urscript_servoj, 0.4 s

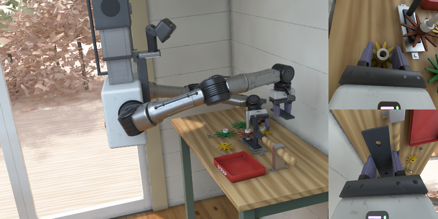R joints 113 22 -118 54 -62 89 -74, 678 -233 233, 0 0 -100, -98 -18 0, 39. L joints 74 23 -82 50 141 -62 95, 684 77 38, 0 -89 -46, -100 0 0, 48. Torso joints 533. Base. Camera 112 -1828 868, 4 94 -33, 99 -7 -10
servoj([1.9772, 0.3915, -2.0517, 0.9406, -1.0813, 1.5516, -1.2963]) # right
rq_move(149) # right
servoj([1.2852, 0.3948, -1.4366, 0.8708, 2.4565, -1.0777, 1.6607]) # left
rq_move(125) # left
set_torso([0.533])
set_base([0.000, 0.000, 0.0000])

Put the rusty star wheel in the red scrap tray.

servoj([1.9777, 0.3920, -2.0516, 0.9420, -1.0812, 1.5517, -1.2955]) # right
rq_move(176) # right
servoj([1.3219, 0.4871, -1.4433, 1.0860, 2.4256, -1.0008, 1.7856]) # left
set_base([0.000, 0.000, 0.0001])
